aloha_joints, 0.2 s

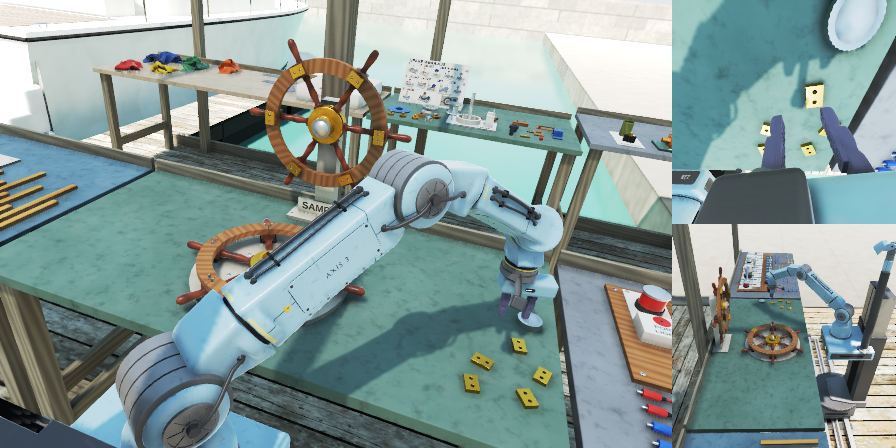R joints 35 54 -9 65 -12 72 -78, 568 -409 81, 0 0 -100, 25 -97 0, 37. Torso joints 525. Base. Camera -251 -288 651, 84 26 -48, 34 -94 8
[0.607, 0.940, -0.149, 1.140, -0.206, 1.259, -1.362, 0.51, 0.525, 0.000, 0.000, 0.000]

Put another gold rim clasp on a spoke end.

[0.649, 1.013, -0.152, 1.092, -0.184, 1.229, -1.341, 0.51, 0.526, 0.000, 0.000, 0.000]
